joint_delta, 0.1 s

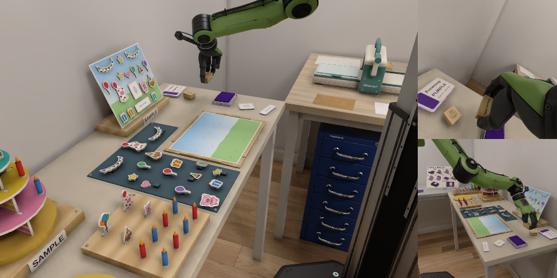R joints 3 38 67 -83 114, 346 -577 87, 7 -8 -99, -47 -88 3, 47, tips 15 14 124, 24 75 125, 7 75 125, -10 42 56. Torso joints 898. Base. Camera 479 602 522, -10 -86 -51, -99 12 -1

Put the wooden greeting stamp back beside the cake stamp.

R500501506494500486t502530493i498484497m499484495r500499501 T472
